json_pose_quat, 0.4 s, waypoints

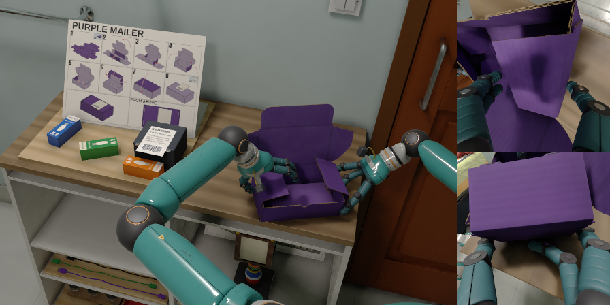R 651 0 25, -13 76 -63, 99 11 -7, 93, tips 0 -75 146, 12 72 147, -12 -1 139. L 639 180 66, 32 -47 -82, 2 87 -49, 105, tips 0 63 146, 12 -59 147, -12 -60 146. Base. Camera -350 329 995, 76 -2 -64, 0 -100 4
{"right": {"position": [0.651, 0.000, 0.025], "rotation": [0.342, -0.612, -0.664, -0.261], "gripper": 0.093, "thumb": [0.000, -0.075, 0.146], "index": [0.012, 0.072, 0.147], "middle": [-0.012, -0.001, 0.139]}, "left": {"position": [0.639, 0.180, 0.066], "rotation": [0.160, -0.030, 0.953, -0.254], "gripper": 0.105, "thumb": [0.000, 0.063, 0.146], "index": [0.012, -0.059, 0.147], "middle": [-0.012, -0.060, 0.146]}, "base": [0.000, 0.000, 0.000]}

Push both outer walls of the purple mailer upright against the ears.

{"right": {"position": [0.651, 0.001, 0.025], "rotation": [0.342, -0.613, -0.663, -0.260], "gripper": 0.079, "thumb": [0.000, -0.070, 0.149], "index": [0.013, 0.065, 0.149]}, "left": {"position": [0.635, 0.190, 0.075], "rotation": [0.162, -0.010, 0.916, -0.368], "gripper": 0.101, "thumb": [0.000, 0.058, 0.146]}}
